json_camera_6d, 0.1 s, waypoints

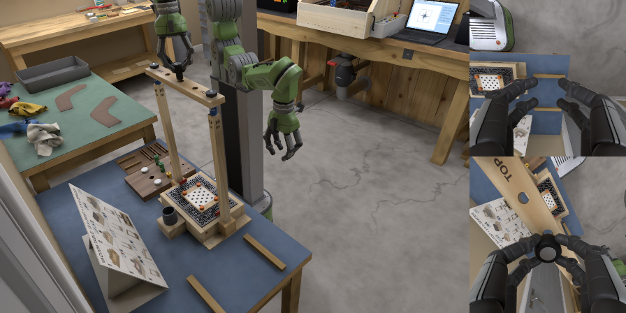R -176 -283 1010, 9 87 48, 98 -17 12, 19, tips 20 -17 145, 18 18 146, -18 18 145, -18 -17 145. L 148 -15 1017, 7 80 60, 66 41 -62, 30, tips 18 23 147, 18 -23 147, -18 -23 147, -18 23 146. Base. Camera 1663, -6 -80 -60
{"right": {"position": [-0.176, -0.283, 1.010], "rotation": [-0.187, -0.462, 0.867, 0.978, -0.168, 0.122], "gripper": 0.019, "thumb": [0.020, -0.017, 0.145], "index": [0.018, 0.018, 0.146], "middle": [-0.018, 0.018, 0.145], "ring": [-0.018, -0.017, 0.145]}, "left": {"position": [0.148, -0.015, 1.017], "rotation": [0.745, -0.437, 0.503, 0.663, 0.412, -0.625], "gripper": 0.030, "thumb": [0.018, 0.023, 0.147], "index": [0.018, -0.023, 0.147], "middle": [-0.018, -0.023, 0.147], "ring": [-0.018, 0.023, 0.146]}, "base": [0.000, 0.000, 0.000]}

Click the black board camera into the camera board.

{"right": {"position": [-0.177, -0.278, 1.016], "rotation": [-0.188, -0.484, 0.855, 0.978, -0.174, 0.117], "gripper": 0.003, "thumb": [0.018, 0.006, 0.134], "index": [0.021, -0.017, 0.127], "middle": [-0.015, -0.014, 0.129], "ring": [-0.016, 0.015, 0.129]}, "left": {"position": [0.148, -0.015, 1.017], "rotation": [0.745, -0.437, 0.504, 0.663, 0.412, -0.625], "gripper": 0.029, "thumb": [0.018, 0.022, 0.147], "index": [0.018, -0.022, 0.147], "middle": [-0.018, -0.023, 0.147], "ring": [-0.018, 0.023, 0.146]}, "base": [0.001, -0.001, 0.000]}
